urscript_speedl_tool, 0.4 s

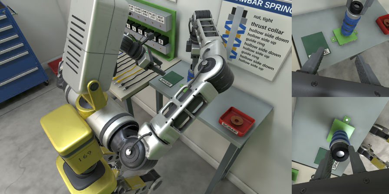R 183 515 676, 0 100 0, -19 0 -98, 33. L 33 519 678, 71 70 9, 12 0 -99, 66. Base. Camera 676, -5 72 69, 100 7 0

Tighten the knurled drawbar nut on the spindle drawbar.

speedl(in_tool([0.001, 0.001, 0.000, 0.00, 0.00, 0.29]), a=5) # right
rq_move(255) # right
speedl(in_tool([0.000, 0.000, 0.000, 0.00, 0.00, 0.00]), a=5) # left
rq_move(102) # left
set_base([0.000, 0.000, 0.000])
